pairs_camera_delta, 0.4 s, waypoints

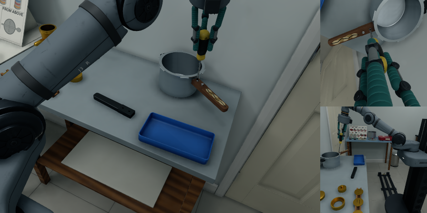R 124 -184 690, 4 57 82, -83 -44 34, 31. Base. Camera 592, 10 -71 -69

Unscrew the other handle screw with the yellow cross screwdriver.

position x=-1 y=+3 z=+3 rotation rx=-2.8 ry=-30.4 rz=-43.8 grip=-31
